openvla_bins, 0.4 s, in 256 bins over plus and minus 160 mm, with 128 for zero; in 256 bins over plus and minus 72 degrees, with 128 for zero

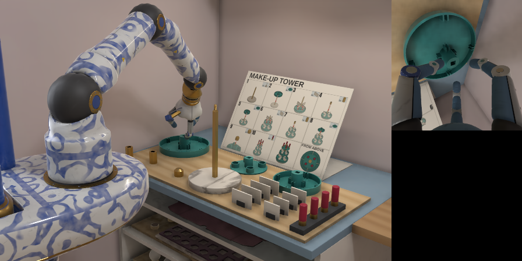R -38 -9 1769, -15 62 77, -21 -78 59, 57, tips 0 -36 147, 32 18 147, -32 18 147. Camera 626, 0 -95 -31

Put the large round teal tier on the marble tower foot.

128 134 130 128 128 128 103 128 128 128 128 128 128 128 128 128
